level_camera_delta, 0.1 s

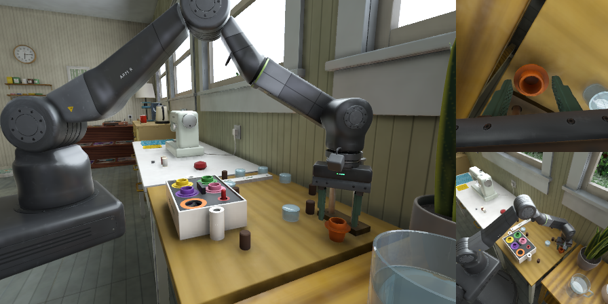R 244 244 485, -1 100 0, -88 0 48, 56. Base. Camera 298, 0 19 98, 100 1 0

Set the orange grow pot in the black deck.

R500506499500500500500 B500500500
